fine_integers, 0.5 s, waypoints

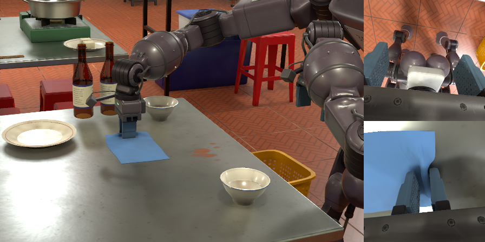R 834 -322 633, 0 0 -100, -5 -100 0, 18. L 490 64 801, 0 0 -100, 0 -100 0, 94. Camera 1310 1191 1273, -36 -86 -36, -93 38 3
83379,-32211,63326,31403,-744,37,1815,49012,6440,80095,-31411,13,20,9400

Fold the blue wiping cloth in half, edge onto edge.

83351,-30933,62886,31279,-755,-3,709,49063,6401,80102,-31406,18,23,9400
